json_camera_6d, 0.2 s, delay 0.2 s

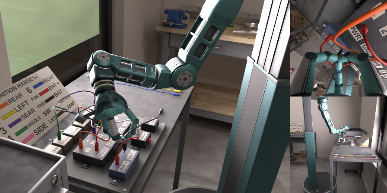R -61 133 855, 34 91 24, 6 -28 96, 0, tips 0 -10 137, 4 2 136, -9 5 137. Base. Camera 1397, 6 -89 -46
{"arm": {"position": [-0.061, 0.133, 0.855], "rotation": [-0.940, 0.310, 0.145, 0.057, -0.278, 0.959], "gripper": 0.000, "thumb": [0.000, -0.010, 0.137], "index": [0.004, 0.002, 0.136], "middle": [-0.009, 0.005, 0.137]}, "base": [0.000, 0.000, 0.000]}

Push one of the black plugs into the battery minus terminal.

{"arm": {"position": [-0.062, 0.140, 0.859], "rotation": [-0.939, 0.312, 0.147, 0.057, -0.279, 0.959], "gripper": 0.000, "thumb": [0.000, -0.001, 0.130], "index": [-0.006, -0.004, 0.127], "middle": [0.003, -0.002, 0.127]}, "base": [0.000, 0.000, -0.001]}
